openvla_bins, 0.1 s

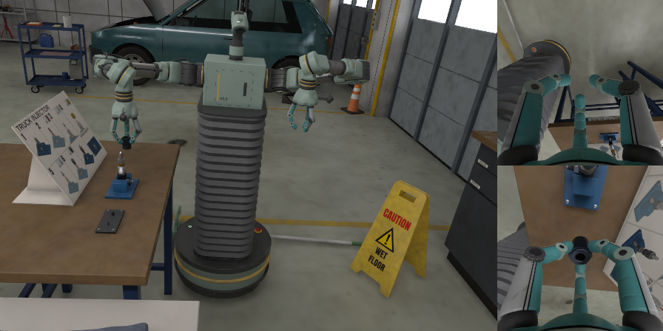R -451 -97 1455, -8 90 42, -95 -20 25, 26, tips 0 -21 146, 19 11 146, -18 11 146. L 205 -151 1516, -8 90 42, 46 41 -79, 33, tips 0 24 146, 21 -12 147, -22 -13 147. Base. Camera 711, 8 -90 -42

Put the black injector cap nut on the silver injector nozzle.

130 127 111 131 100 115 21 128 128 128 128 128 128 128 128 128 128 128 128 128 128 128 61 128 128 128 128 128 128 128 128 128 128 128 128
